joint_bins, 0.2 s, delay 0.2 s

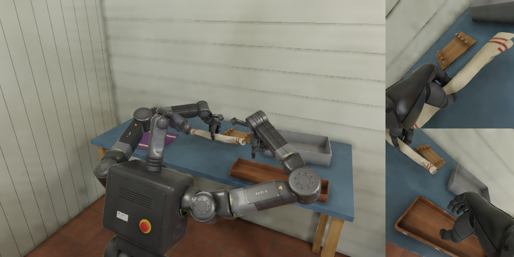R joints -26 117 80 112 92 -85 49, 515 -279 968, 0 0 -100, 100 0 0, 53, tips 15 13 124, 21 81 125, 4 81 125, -12 82 122, -28 83 109. L joints 132 11 -101 64 87 -67 46, 708 5 893, -1 0 -100, -99 17 1, 11, tips 15 -31 125, 21 -57 126, 4 -58 125, -12 -53 122, -28 -57 109. Torso joints 89. Base. Camera -545 -520 1570, 80 43 -42, 47 -88 0

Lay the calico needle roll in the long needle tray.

128 128 128 128 128 128 128 141 128 128 128 128 128 128 128 128 128 128 128 128 128 128 128 137 122 129 124 128 113 144 0 128 128 128 128 128 128 128 128 128 128 128 128 128 128 128 128 128 128 128
